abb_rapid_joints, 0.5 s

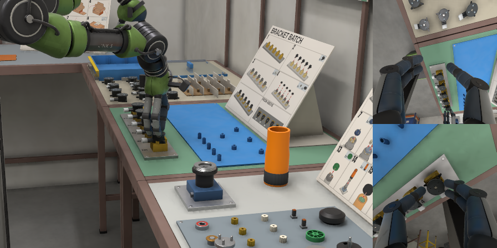R joints -30 -22 104 23 -49 141, 320 -51 865, 1 -3 -100, -52 -85 2, 36, tips 0 -27 145, 12 26 147, -12 27 147. L joints 48 -16 121 36 -87 117, 331 400 991, 0 0 -100, 95 -32 0, 46, tips 0 32 145, 12 -31 147, -12 -32 147. Torso joints 792. Base. Camera 13 -1514 1311, 24 93 -28, 97 -25 2
T_ROB_R: MoveAbsJ [-29.8,-21.6,104.2,22.7,-49.3,140.9], vmax, fine, tool0;
T_ROB_R: g_MoveTo 36.5;
T_ROB_R: Set_thumb [0.0,-27.0,145.1];
T_ROB_R: Set_index [11.5,26.0,146.6];
T_ROB_R: Set_middle [-11.5,27.2,146.7];
T_ROB_L: MoveAbsJ [47.7,-16.1,121.0,36.2,-87.1,117.4], vmax, fine, tool0;
T_ROB_L: g_MoveTo 46.4;
T_ROB_L: Set_thumb [0.0,32.1,145.5];
T_ROB_L: Set_index [11.5,-31.3,147.1];
T_ROB_L: Set_middle [-11.5,-31.6,146.9];
Set_torso [791.5];
Set_base [0.0,0.0,0.0];

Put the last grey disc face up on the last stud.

T_ROB_R: MoveAbsJ [-36.5,-25.1,121.7,15.0,-60.4,154.2], vmax, fine, tool0;
T_ROB_R: g_MoveTo 69.3;
T_ROB_R: Set_thumb [0.0,-43.7,145.1];
T_ROB_R: Set_index [11.5,42.6,146.6];
T_ROB_R: Set_middle [-11.5,42.9,146.7];
T_ROB_L: g_MoveTo 46.5;
T_ROB_L: Set_thumb [0.0,33.1,145.4];
T_ROB_L: Set_index [11.5,-31.0,147.0];
T_ROB_L: Set_middle [-11.5,-31.7,146.9];
Set_base [0.1,0.0,0.0];
